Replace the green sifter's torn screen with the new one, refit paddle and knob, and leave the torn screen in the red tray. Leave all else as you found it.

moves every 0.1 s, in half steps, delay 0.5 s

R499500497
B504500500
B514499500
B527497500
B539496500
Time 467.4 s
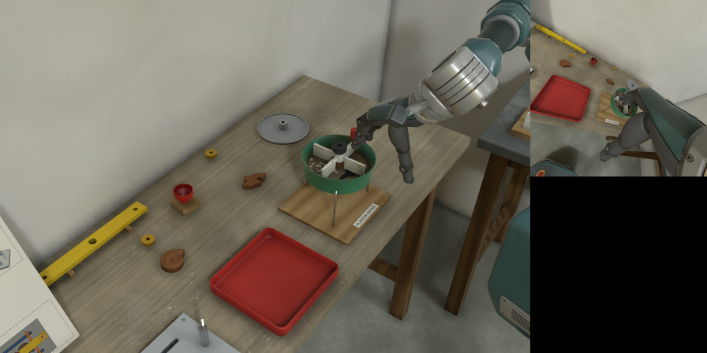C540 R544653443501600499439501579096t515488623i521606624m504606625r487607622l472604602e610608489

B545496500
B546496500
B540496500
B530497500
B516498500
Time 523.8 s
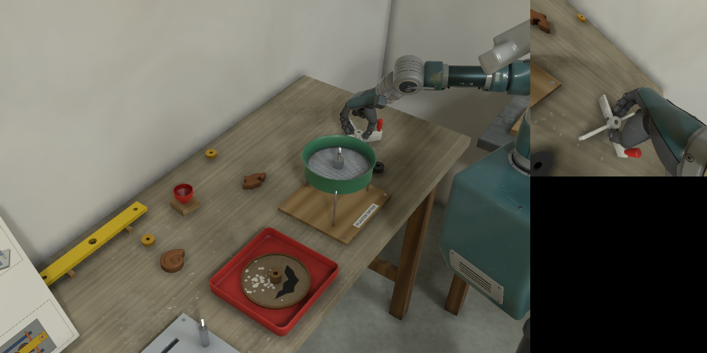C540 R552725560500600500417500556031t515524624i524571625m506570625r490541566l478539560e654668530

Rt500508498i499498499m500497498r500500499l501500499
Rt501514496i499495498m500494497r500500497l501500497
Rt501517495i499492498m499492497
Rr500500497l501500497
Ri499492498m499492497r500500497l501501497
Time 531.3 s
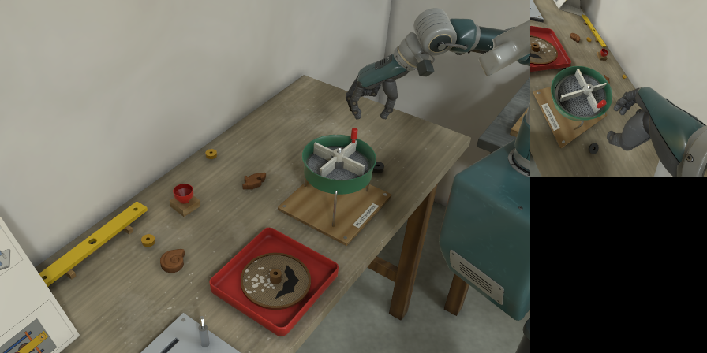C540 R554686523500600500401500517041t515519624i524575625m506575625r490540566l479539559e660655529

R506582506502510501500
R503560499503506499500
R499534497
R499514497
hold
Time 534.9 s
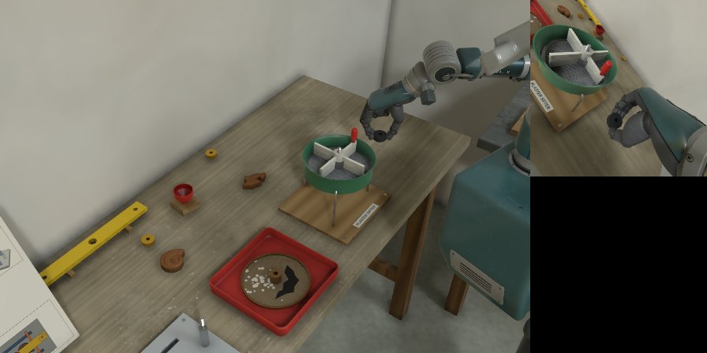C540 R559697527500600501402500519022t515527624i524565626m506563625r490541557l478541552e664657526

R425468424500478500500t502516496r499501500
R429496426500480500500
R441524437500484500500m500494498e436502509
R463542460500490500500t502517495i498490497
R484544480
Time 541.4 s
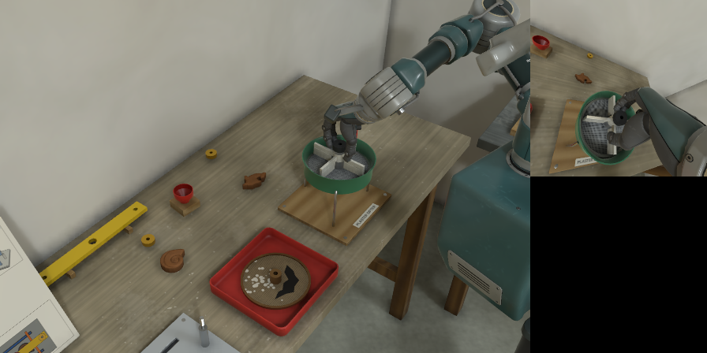C540 R535690499499600500454499589043t515518625i525577626m506576626r490541564l478540558e611633530

R489500453i500492499
R467500451i501491500
R446500462i502494500
R439502483i502501501
R445506505i502503501
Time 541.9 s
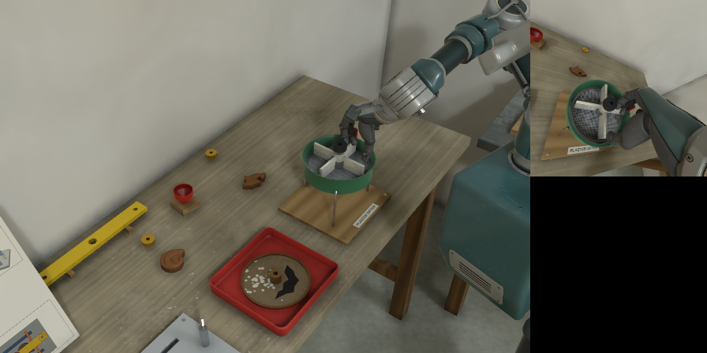C540 R543690497500600501455499590044t515518625i522579625m506575625r490540566l478539560e614633531

R462508520i501504500m502511504
R483508532i500504500m501514505
R499506536m501515505
R517504536m500512503
R535502532m499507501
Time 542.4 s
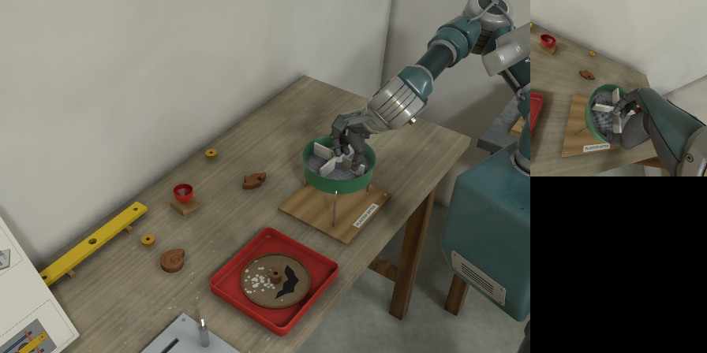C540 R533689490499600501455498589035t515518625i523571625m506565622r490540566l478539560e601632527

R545500522m499500500
R546498511m499495499
R539500496m499493499
R530500482i499495500m500495499
R518500471i499494500m500498499
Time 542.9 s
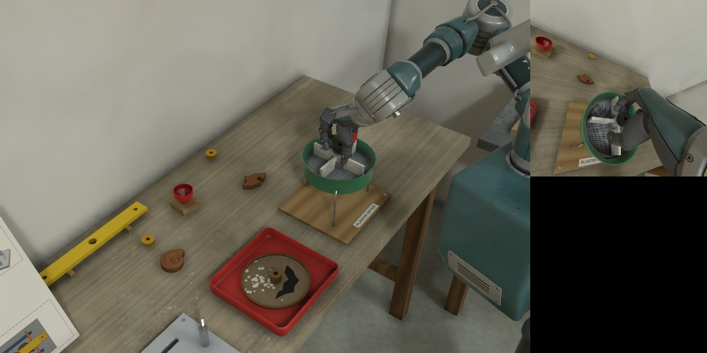C540 R534690498500600500454500589045t515518625i524575625m507582627r490540566l478539560e608634530

R506500463i500493499m500499499
R488500455i500492499
R467500451i501492499
R446500460
R437502482i503502500
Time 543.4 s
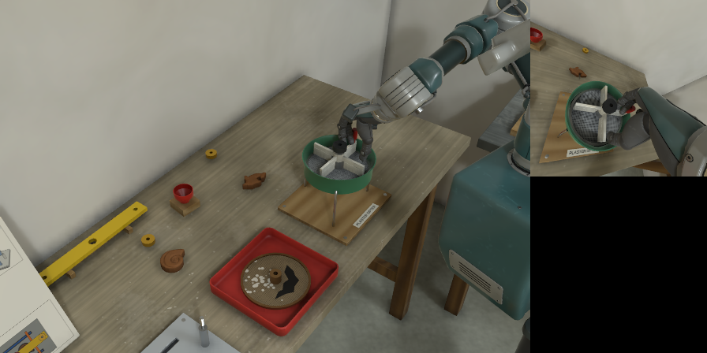C540 R543690498499600500455499589044t515518625i523579626m506575626r490540566l478539560e615634531

R444504504i502503500m502505501
R460508520i501504501m502511504
R481508531i500504501m502515505
R496508537m502517505
R516506538m501516504
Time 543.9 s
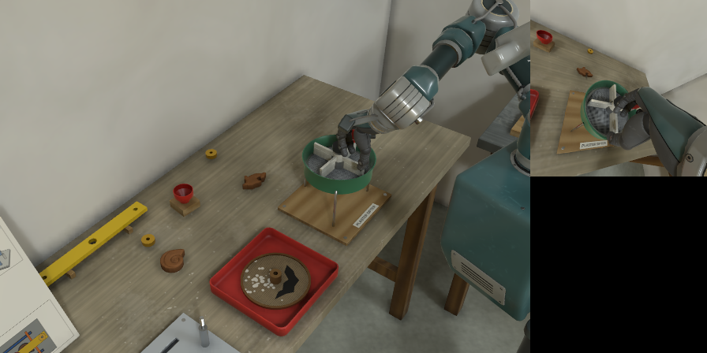C540 R537689490499600501456499590035t515518625i523570625m504566622r490540566l478539560e603632528

R534502534m500510502
R545500522m499501500
R544498510m499494499
R540500494m499493498
R530500486m499494499
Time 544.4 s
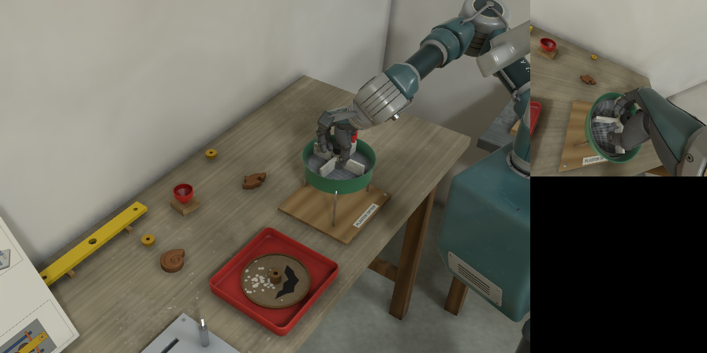C540 R531690496500600500454500589044t515518625i524575626m508580627r490540566l478539560e605634529

R520500497i498494499
R506500514i499493499
R469500515i499494499
R435500506t500503500i500498500m500496500e452498492
R440500498t500505500i500496501m500494500e451494490
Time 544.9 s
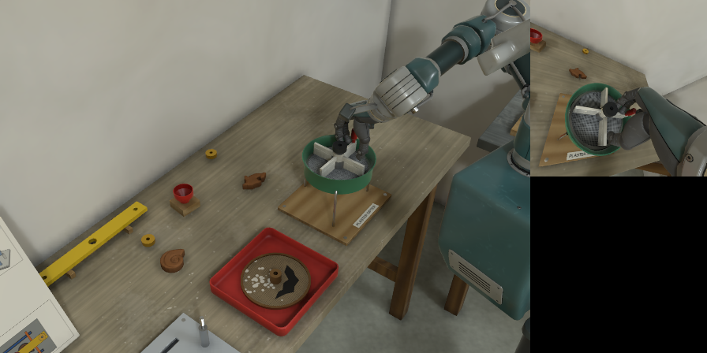C540 R542690500499600500455499589045t515518625i524580626m507576626r490540566l478539560e616634531

R471500496t500505500i501501501
Rt500505500m500494500
R504500497t500505500m500494500
Rt500506500m500494500
Rt500500499m500497499
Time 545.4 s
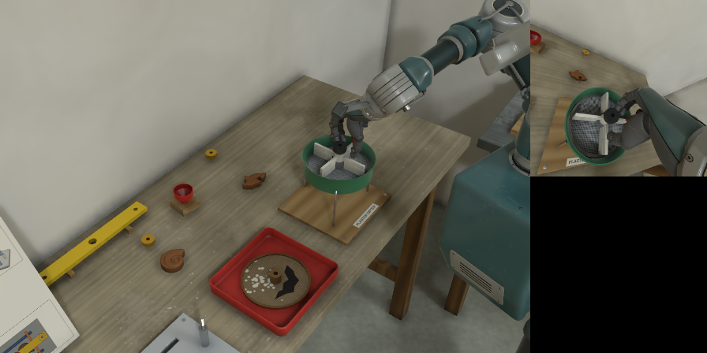C540 R534691502500600500454500589036t515520625i523572625m506571626r490540566l478539560e611634530

Rt500508498i499494499m500496498r500500499l501500499
Rt501516495i499490498m500492496r500500497l501500497
Rt502523493i499488497m499490495
Rm499490496r500500497l501500497
Rt502522493i499493498m499489495r500500497l501501497
Rt502523493
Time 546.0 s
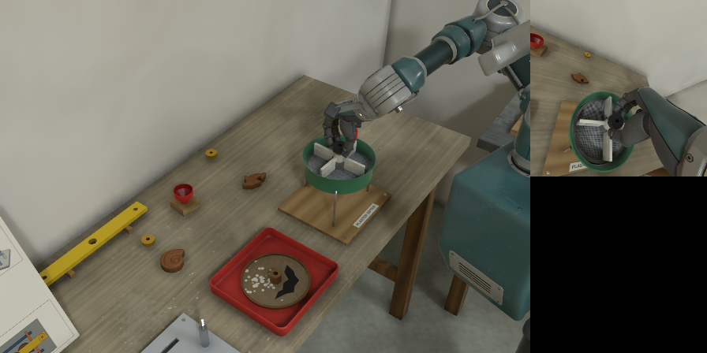C540 R534691502500600500455500589030t515524625i524573626m506565626r490540566l478539560e611634530

Ri499492498m500489496r500500497l500500498
R498498499500518500500r500501497l500500498
R498498499500552500500l500500498e453466477
R497498496500580500500e430426456
R497498496500592500500m500490496r500501498l500501499e426404438
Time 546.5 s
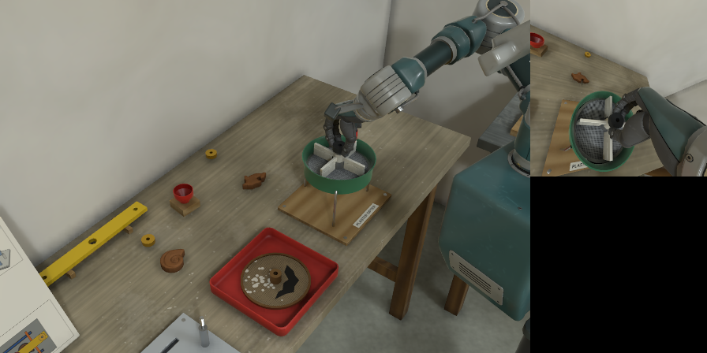C540 R534691501500600500454500589023t515527624i523567624m505564625r490540561l479539555e611634530

R499498497500594500500e432404428
R499498497500596500500e438436438
R498498499502596501500r499501499l500501499
R500498500501594503500
R501498498499594502500e462514486
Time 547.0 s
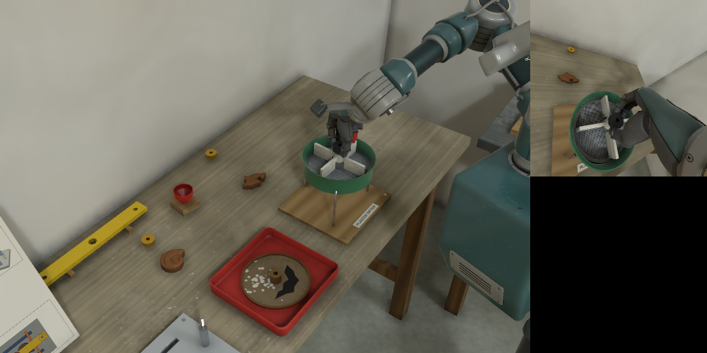C540 R534691501500600500490500599022t514528624i523566624m506563625r490541558l479540552e599623523

R501498498500594500500
R501498498500594500500
R501498498500594500500
R501498498499594502500
R501498498499594502500e501514507
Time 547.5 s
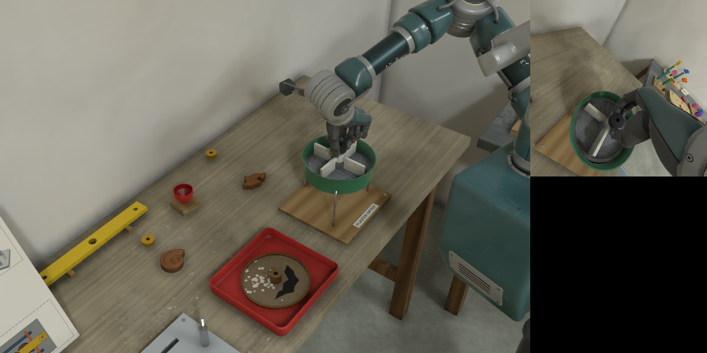C540 R534691501499600500565500576022t514528624i524566625m506564625r490542556l478541551e587617513

R501498498499594502500
R501498498500594500500t505523493r500501499
R501498498500594500500
R501498498499594502500
R503498499499582502500t510522493
